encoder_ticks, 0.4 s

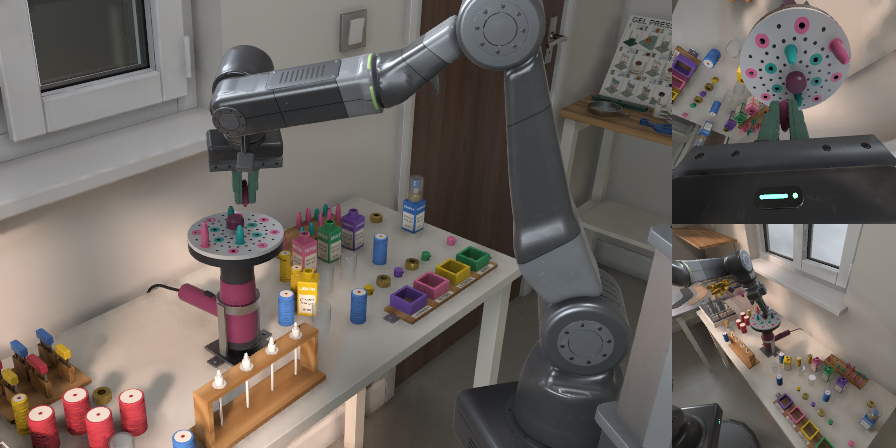R joints -63 28 76 -18 69 73, 411 414 297, 32 -3 -95, 7 100 -1, 11. Torso joints 424. Base. Camera -715 583 831, 85 -24 -46, -26 -96 2
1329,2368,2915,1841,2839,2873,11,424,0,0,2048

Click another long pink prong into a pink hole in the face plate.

1231,2366,2950,1833,2838,2978,0,424,0,0,2048
